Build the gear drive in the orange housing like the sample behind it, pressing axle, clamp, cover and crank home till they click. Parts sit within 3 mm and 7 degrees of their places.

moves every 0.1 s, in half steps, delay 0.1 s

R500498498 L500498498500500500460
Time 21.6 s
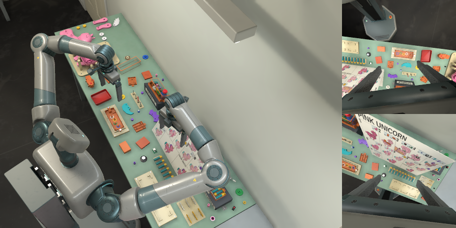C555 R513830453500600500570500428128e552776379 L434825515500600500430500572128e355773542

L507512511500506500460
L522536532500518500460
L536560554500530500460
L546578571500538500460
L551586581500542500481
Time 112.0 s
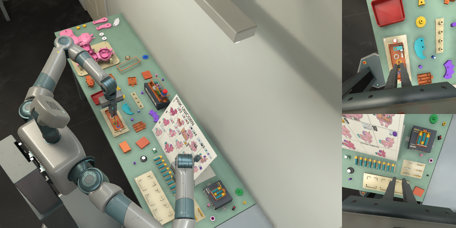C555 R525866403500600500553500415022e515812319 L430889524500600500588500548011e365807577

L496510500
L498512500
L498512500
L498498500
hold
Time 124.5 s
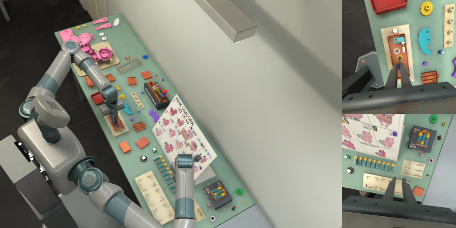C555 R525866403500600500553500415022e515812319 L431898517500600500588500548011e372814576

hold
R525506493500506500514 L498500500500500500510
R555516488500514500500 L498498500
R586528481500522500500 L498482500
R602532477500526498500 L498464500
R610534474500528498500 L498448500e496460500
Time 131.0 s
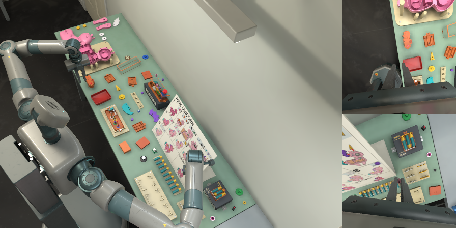C555 R533876416501600499496499400011e524812332 L380866570500600500588500548021e296808565

R384496583502530502500e542482586
R382496581500530502500
R382498581500530502500
R384496583502530502500
R386496585502530502500
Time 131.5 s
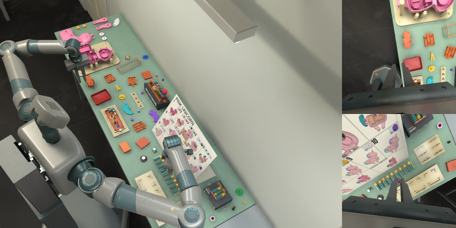C555 R509875433501600499474500403011e533808352 L380866570500600500588500548021e296808565

R389496587502530502500
R389496589500530502500e527478658
R394496594500532502500e518476665
R398496598502532502500e504478671
R402498601502532502500e492484672
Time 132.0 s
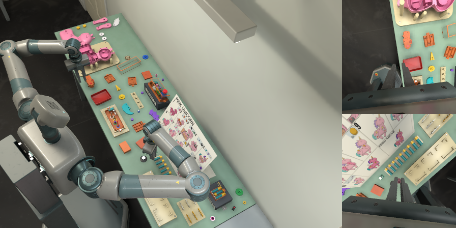C555 R486875452501600499454500411011e537804386 L380867570500600500588500548021e296808565

R405498603502530502500e482490669
R407496605502530502500e472488664
R409496606502530502500e461492659
R411496608502530500500e452490654
R411496608502530500500e446494647
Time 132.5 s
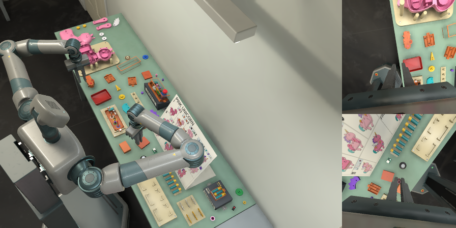C555 R467874475500600499435500424011e531801420 L380867570500600500588500548021e296807565

R411496608502530500500e438490637
R413496608502530500500
R413496608502530500500
R413496606502530502500
R413500606502530502500
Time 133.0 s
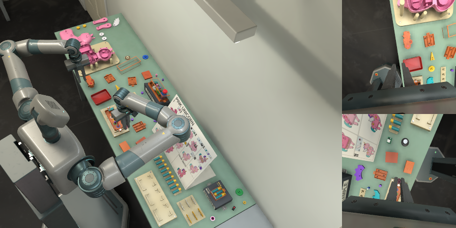C555 R448874498501600499420500440011e516799448 L380867570500600500588500548021e296808565

R416510600502528502500
R438530575502522500500
R461546547
R484542518
R496528504
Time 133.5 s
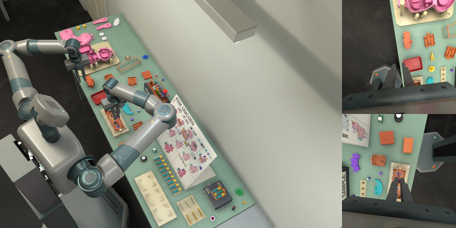C555 R436880512500600499413500451011e504803463 L380867570500600500588500548021e296808565

R500514498
R500506498502500500500
R500504498
hold
hold
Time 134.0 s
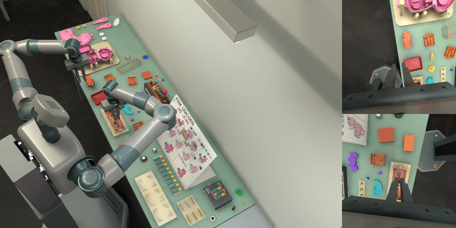C555 R436882513500600500413500451011e504805463 L380867570500600500588500548021e296808565

hold
hold
hold
R500500496
hold
R502500496
R502498496
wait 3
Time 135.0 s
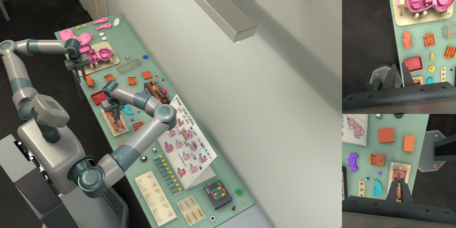C555 R436883512500600500413500451011e504805462 L380867570500600500588500548021e296808565

R500500496
R500504496
R502508496
R502512496
R502512496
R500514496
R500512498
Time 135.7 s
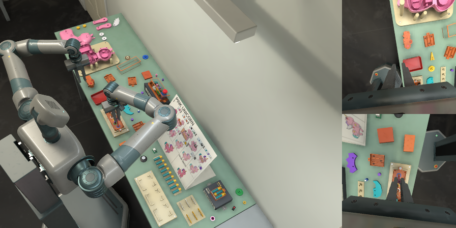C555 R436885512500600500413500451011e504807462 L380867570500600500588500548021e296808565

R500512498
R500512498
R500514498
R500514498
R500514498
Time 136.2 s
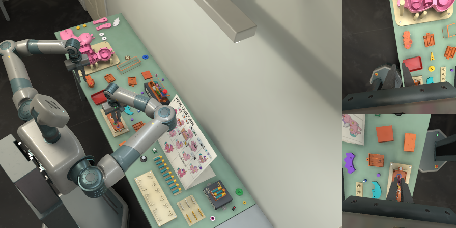C555 R436888512500600500413500451011e504809463 L380867570500600500588500548021e296808565

R500512496
R500512496
R500512496
R500514498
R500514498
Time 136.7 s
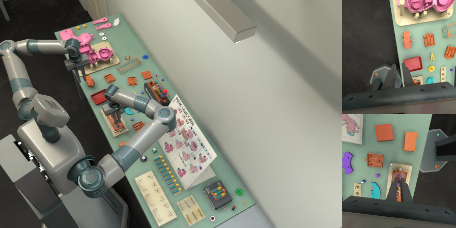C555 R436891512500600500413500451011e504811463 L380867570500600500588500548021e296808565

R500514498
R500512498
R500512498
R500512498
R500514496
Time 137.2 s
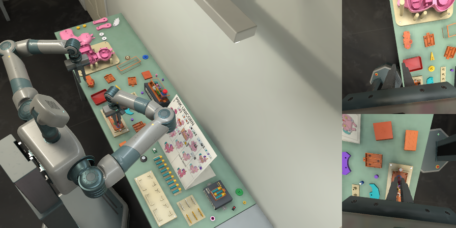C555 R436894512500600500413500451011e504813463 L380867570500600500588500548021e296808565

R500514496
R500512496
R500508496
hold
R500502496
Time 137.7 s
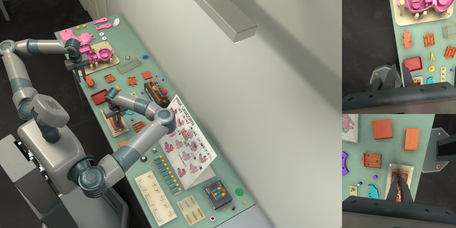C555 R436897512500600500413500452011e504814463 L380867570500600500588500548021e296808565

hold
hold
hold
R500498498500500500510
hold
hold
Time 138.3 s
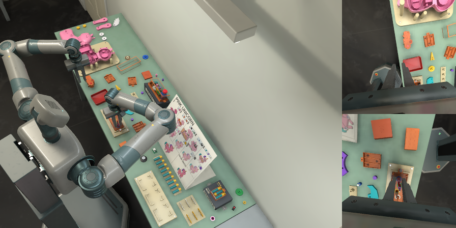C555 R436897512500600500413500451021e504815463 L380867570500600500588500548021e296808565

hold
R500488498e500488500
R500466496
R500444496 L513498489500500500518
R500430496 L539502470
R507426491 L571504450
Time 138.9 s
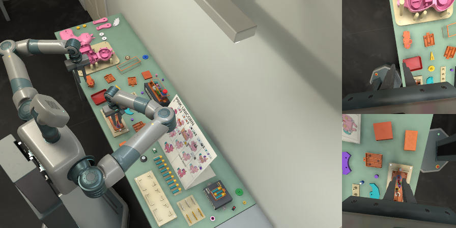C555 R436891512500600501413501451021e504811463 L381867569500600500588500548038e296807565

R518424480 L596508435
R538432460 L609508428e623474543
R561450433 L614508423e633472540
R577468413 L614508421e636474533
R588480402 L614508419e643474525
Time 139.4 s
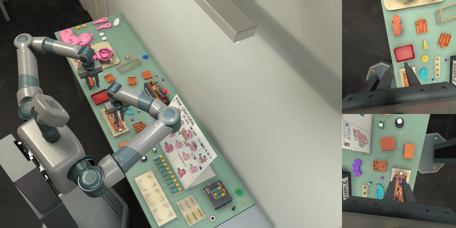C555 R443878505500600501413501452021e509802457 L402869557500600500588500548039e316803573

R589484398 L616510423
R591484398498500500500 L617510429
R589486398 L621510443
R591486398e558494369 L625510462
R591486398e553496361 L633510482
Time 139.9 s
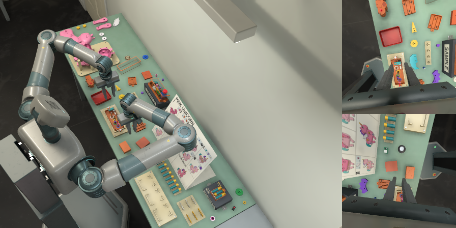C555 R464875483500600501413500451021e528800427 L429871542500600500588500548039e352799577

R591486398e547496354 L636508493
R589486398e538502351 L637510497
R589486398e528504350 L637508497
R590486400e520506347 L637508497
R590486400 L637508497
